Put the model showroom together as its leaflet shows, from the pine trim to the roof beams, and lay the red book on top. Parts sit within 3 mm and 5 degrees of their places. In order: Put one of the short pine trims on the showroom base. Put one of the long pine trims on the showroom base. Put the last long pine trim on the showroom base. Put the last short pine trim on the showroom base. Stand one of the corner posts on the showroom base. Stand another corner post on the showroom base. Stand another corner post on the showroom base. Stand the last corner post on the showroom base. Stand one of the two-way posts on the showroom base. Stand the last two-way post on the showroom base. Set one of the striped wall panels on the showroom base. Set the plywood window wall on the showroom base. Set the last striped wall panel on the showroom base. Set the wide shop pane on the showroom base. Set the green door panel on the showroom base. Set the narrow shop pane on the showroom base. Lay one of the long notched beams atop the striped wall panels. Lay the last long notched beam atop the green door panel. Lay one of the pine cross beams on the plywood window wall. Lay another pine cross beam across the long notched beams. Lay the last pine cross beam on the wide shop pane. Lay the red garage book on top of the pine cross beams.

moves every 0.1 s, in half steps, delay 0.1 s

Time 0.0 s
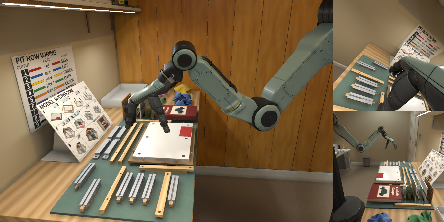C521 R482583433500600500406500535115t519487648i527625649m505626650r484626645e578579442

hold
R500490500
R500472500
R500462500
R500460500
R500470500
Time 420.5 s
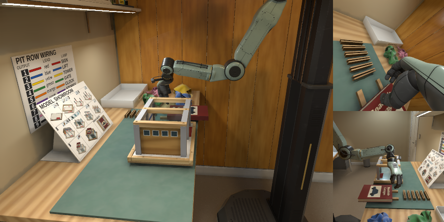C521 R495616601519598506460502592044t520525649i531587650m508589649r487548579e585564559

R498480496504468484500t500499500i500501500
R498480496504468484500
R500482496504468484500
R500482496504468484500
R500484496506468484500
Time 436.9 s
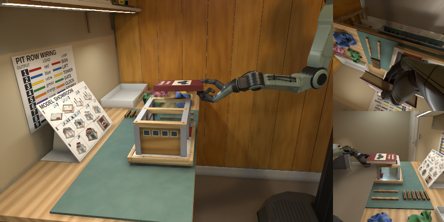C521 R542581543419471550467594502025t520533649i530576649m509578650r487551567e675572540

R484506442
R482510442501498508500
R482512444
R484514444
R486510442501498508500
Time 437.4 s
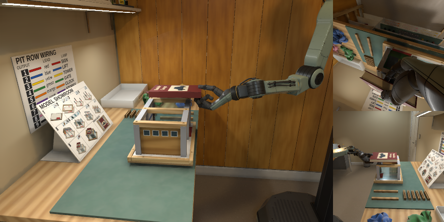C521 R536585527419469550466594503025t521533649i530576649m509578650r487551567e666570533

R484506442
R484502444
R485502448501498506500
R488504453
R492504465
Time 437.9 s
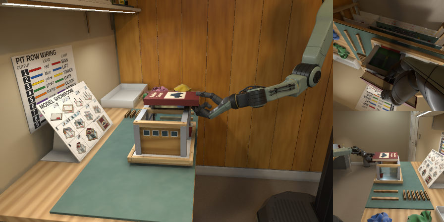C521 R532589511419468549465594503025t521533649i530576649m509578650r487551567e658565524

R494508477
R498510488501500508500
R499506494
R500502498
hold
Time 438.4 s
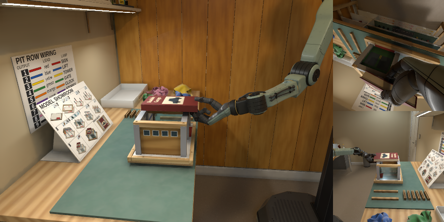C521 R530592506419468548465593503025t521533649i530576649m509578650r487551567e654563520

hold
hold
hold
Rt506530489
hold
R505492503
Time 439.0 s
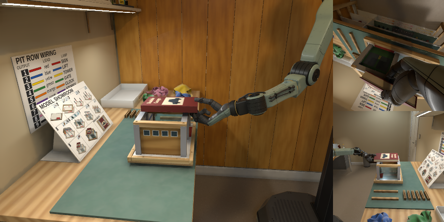C521 R530592506419468548465594503025t521533649i530576649m509578650r487551567e655563520

R505490503
hold
R502492502
Ri499489498
hold
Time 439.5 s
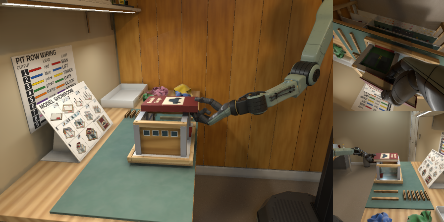C521 R531592506419468548465594503025t520533649i530576649m509578650r487551567e655563521

R502496502501500506500
R502498502501500504500
R502502502501500504500
R502504500502500502500
R502504500
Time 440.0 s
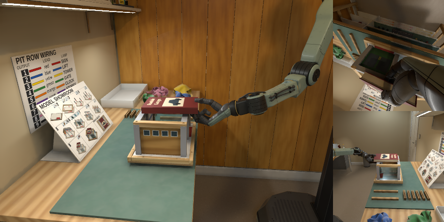C521 R531594506418470548467594503025t520534649i531576650m509579650r487551567e655563521

R502504502
R502502502
R500500502499498504500
R502500500498498500500
R502498500499500492500
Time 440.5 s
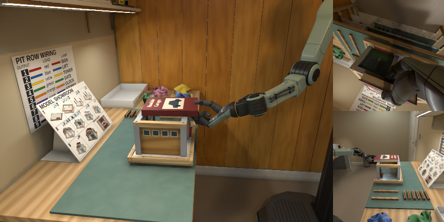C521 R531595506417471548468595503024t519534649i531576650m509579651r487551567e654563520

R502500500497500484500t504516496i499495498m499491497
Rt500499500i500499500m501500500
Ri500501500m500501500
R502504502500500500500t500499500
Ri500501500m500501500
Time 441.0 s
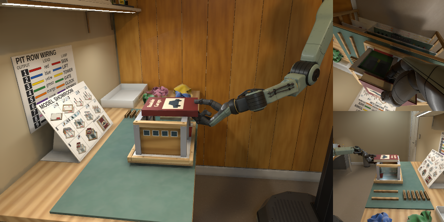C521 R531595506415478548476597502028t519531649i531577650m509579651r487551567e654563521

Rt500500499i500501500m500502500
Rt500497500i500505500m500505500r500500501
R500500500t500494499i500508499m500507499r500498506
Rt500490500i500511500m500509499
Rt500493500i500509500r500499506
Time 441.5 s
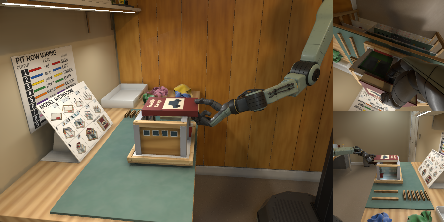C521 R531595506415478548476597502043t519525648i531585650m509587650r487549572e654563521

Rm499504500r500499507
hold
Rt500501500r500499504
hold
R506500499r500500501
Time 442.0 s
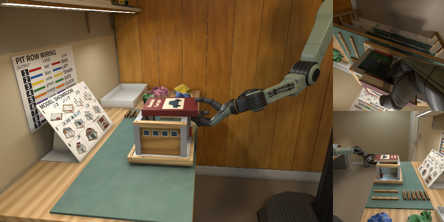C521 R531595506415478548476597502050t519521649i531591650m508591650r487548579e654563521

R514500500
R524502498
R532502497
R532494497500502498500
R526486500499504492500
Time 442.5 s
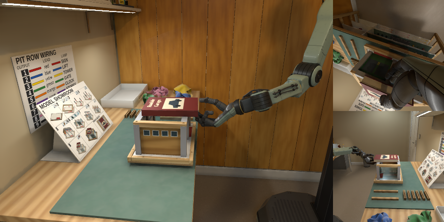C521 R538595505415479548477597502050t519522649i531591650m508591650r487548580e660565523

R519474503497504484500
R511466506494506477500
R505460507493508473500
R503458508495508472500
R499466506496506478500
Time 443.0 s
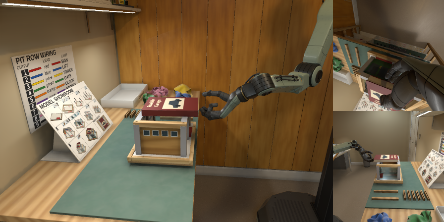C521 R541587506415499553498600498050t519522649i531591650m508591650r487548580e657564522

R493480505498504488500
R490490504499504494500
R494496503500502498500
hold
hold
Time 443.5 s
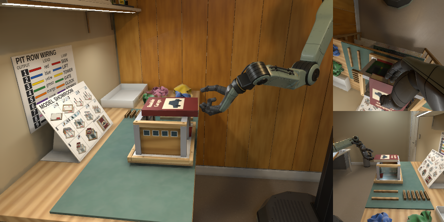C521 R540585507416505554504600497050t519522649i531591650m508591650r487548580e654563521

hold
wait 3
R500502498
R498504498
hold
hold
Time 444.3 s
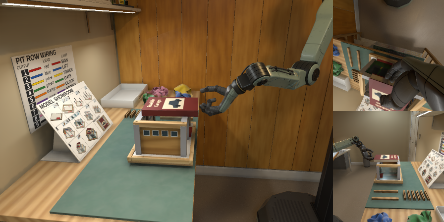C521 R540585507416505554504600497050t519522649i531591650m508591650r487548580e654563520

hold
R496498503500498500500
R492500503500496500500
R489500504500496500500
R484500503
R480500503
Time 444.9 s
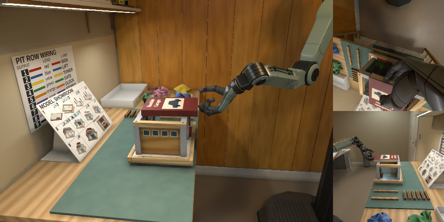C521 R537585507415505552504600497050t519522649i531591650m508590650r487548580e653562521

R480500503
R482500503
R482500503
R482500503m500501500
R482500503
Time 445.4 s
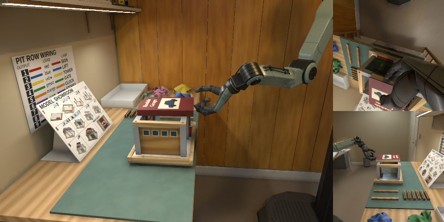C521 R533585508415505552504600498050t519522649i531591650m508590650r487548580e650560520

R484500503
R486500502m500501501
hold
hold
R502500502
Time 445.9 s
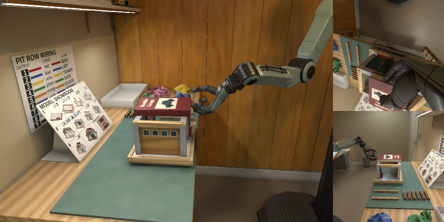C521 R531585508415505552504600497050t519522649i531591650m508590650r487548580e648559520

R506500501
R510500498
R512500498
R512500500
R510500500
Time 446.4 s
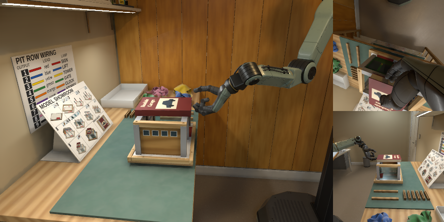C521 R533585508415505552504600497050t519522649i531591650m508591650r487548580e650561520

hold
hold
hold
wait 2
R516490497
R532482495
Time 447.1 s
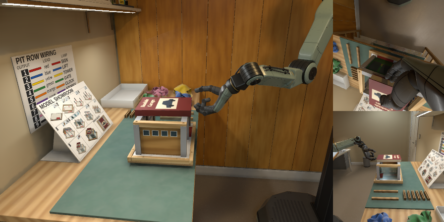C521 R535584508415505552504600497050t519522649i531591650m508591650r487548580e651561520

R547474492m500499500
R557466492
R560464494
R557466492
R548472494
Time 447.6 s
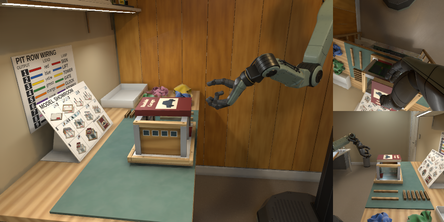C521 R550576506415505552505600497050t519522649i531591650m508590650r487548580e660566522

R536478496
R518488499
hold
R500500500
R500500500
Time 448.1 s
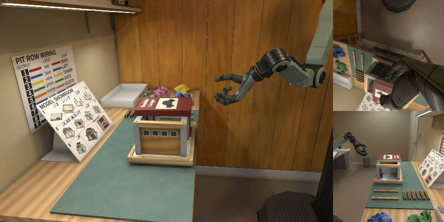C521 R555573505415505552504600497050t519522649i531591650m508590650r487548580e663567523

R498500498t500502500i500498500m500498500
R483498493496496499500t500505500i500495500m500494500
R463498488489492496500i500495500
R438496480482488491500t500504500i500495500m500494500
R418496474478484488500t500504500i500495500m500494500
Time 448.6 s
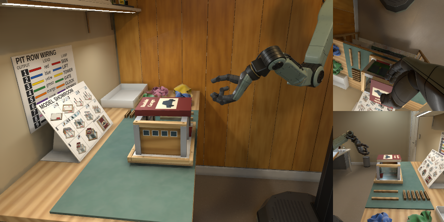C521 R547572502413512547508599490039t519526649i531585650m508584650r487548580e657564521

R407496469473482486500t500504500i500495500m500494500
R405496470471482485500t500504500i500495500m500494500
R405494470471480485500t500504500i500494500m500494500
R403494468471478485500t500504500i500494500m500494500
R403496468471480485500t500504500i500494500m500494500
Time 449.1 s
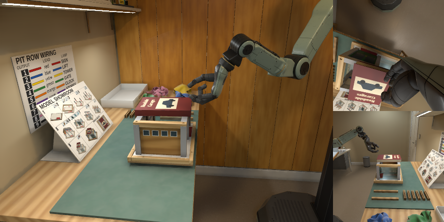C521 R520572492410533527524592468024t519532649i531576650m508574650r487548580e635551518

R406498472473480486500t500505500i500494500m500494500
R419504475476482488500t500505500i500494500m500494500
R433510479478484490500t500505500i500494500m500494500
R444516481482486491500t500505500i500494500m500494500
R455524485487488494500t500505500i499494500m500495500
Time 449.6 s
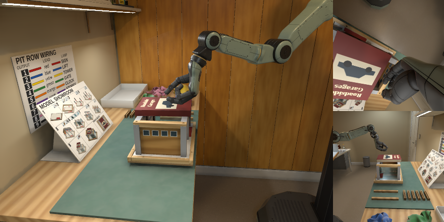C521 R499575485412547506539580455008t520539649i531567650m508565651r487548580e616533519

R464532490489492496500t500505500i499494500
R468536493489494496500t500505500m500498499
R475538496493494495500t500505500
R482542501t500505500
R489538504498498498500t500502500
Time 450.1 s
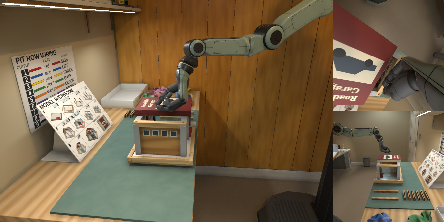C521 R491585483413550498544576452000t520547649i530562650m508561650r487548580e606519520

R494528503t501508497i499496498m500497498r500500499
R498516502t502517493i498492496m499492496r500500496
Rt503526489i497487494m499488494
Rt503525489r500500496
Rm498490494r500500497
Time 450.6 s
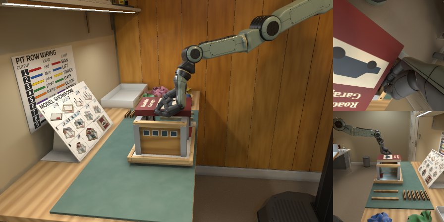C521 R490589483413550498545575451000t520551648i531560649m510559649r487548576e604513520

Rm497490494r500500497
R500500502r500501497
R501500504r500501497
R501500506r500501497
R501500508r500501497
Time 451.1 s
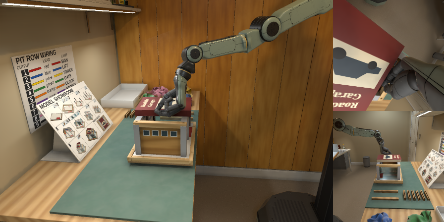C521 R490589484414550498545575451000t520552647i531560650m507559648r487549571e604514520

R501498508r500501497
R501500508r500501498
R502500510r500502499
R502500510
hold
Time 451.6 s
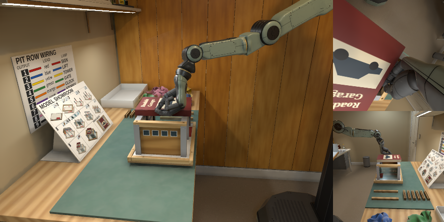C521 R490589485414550498545575451000t520552647i531560650m507559648r487552568e605518521

hold
R500498502
R500496498
R499494494
R498488490
R498488490
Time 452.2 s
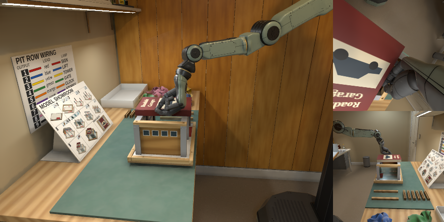C521 R490588485413550498545575451000t520552647i531560650m507559648r487552568e605517521

R498492490
R499496494
hold
hold
hold
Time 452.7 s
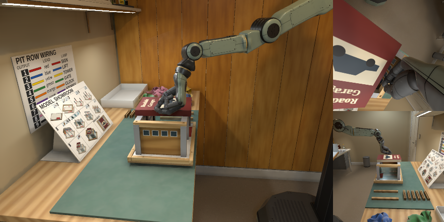C521 R490586483414550498545575451000t520552647i531560650m507559648r487552568e605515520

hold
R494504501
R490506502
hold
R500502502e492478499
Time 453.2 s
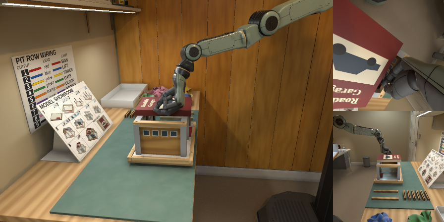C521 R488587483413550498545575451000t520552647i531560650m507559648r487552568e601507519

hold
hold
hold
hold
R502504500e511528502
R506506501e521554506
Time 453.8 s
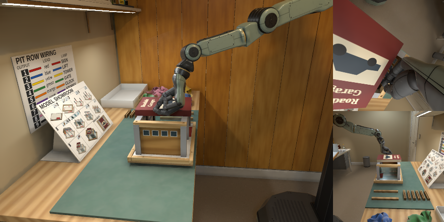C521 R488587483413550498545575451000t520552647i531560650m507559648r487552568e601508519

R509508505
R507506505
R505506505
R501502506
R501500508
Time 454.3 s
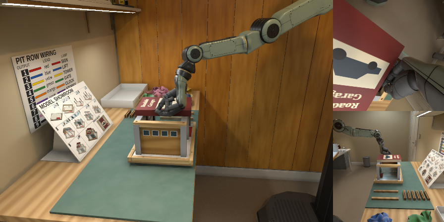C521 R490589484414550498545575451000t520552647i531560650m507559648r487552568e605516521

R501500508
R501500508
R501500508
hold
hold
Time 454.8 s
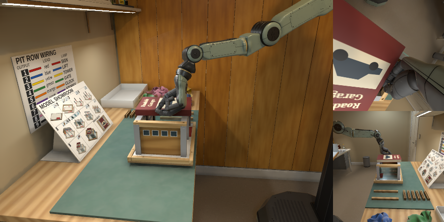C521 R490589486414550498545575451000t520552647i531560650m507559648r487552568e606519522

R502498500
R503494495
R503492491
R504488489
R504490489
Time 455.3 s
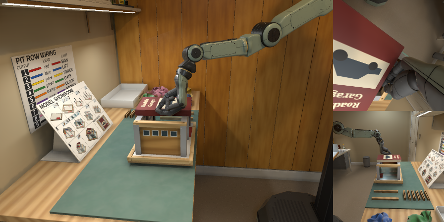C521 R491588485414550498545575451000t520552647i531560650m507559648r487552568e607520521

R503494491
hold
hold
hold
hold
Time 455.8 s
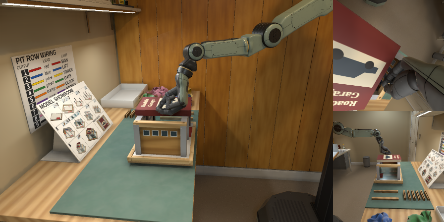C521 R491587483414550498545575451000t520552647i531560650m507559648r487552568e607520520

hold
R504488497
R508476497
R511466494
R519458491t503522490i497489495m500491495
R531456480t502509496i499499499m501502499r500498502
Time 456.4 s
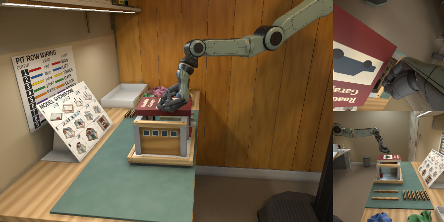C521 R493581482414550497545575451000t520552647i531560650m507559648r487552568e610526520

R548464471t500484501i501519502m501523503r500497508
R562474459t500473502i501533501m501534502r500498507
R571480451t499468502r500498508
R578484448t499477501i499517499m500517500r500499506
R578486448i499506499m500506499
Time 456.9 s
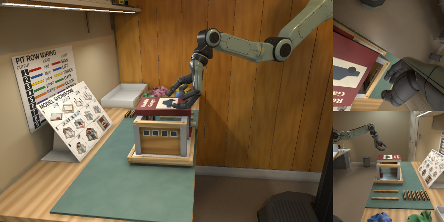C521 R509572472414550497545575451048t520525649i532592651m509592650r487548577e622539516

R578486448
R578484448
R576486448500500500500i500501500
R571488451
R556490462
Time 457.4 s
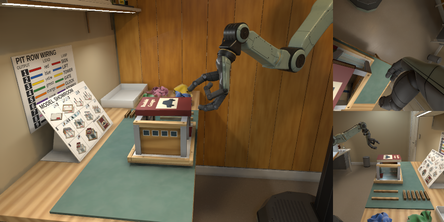C521 R531568458413550497545575451060t519517649i531595650m509596649r487548580e634547511

R538494475
R518498487
hold
R500500500
hold
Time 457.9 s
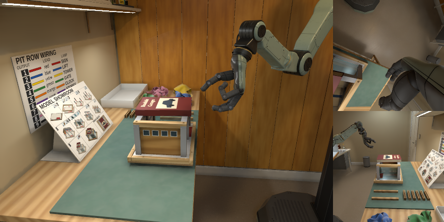C521 R538567454413550497545575451060t519517649i531596650m509596649r487548580e637549509

hold
hold
hold
hold
hold
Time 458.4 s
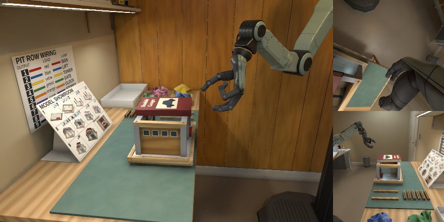C521 R538567454413550497545575451060t519517649i531596650m509596649r487548580e637549509

hold
hold
hold
hold
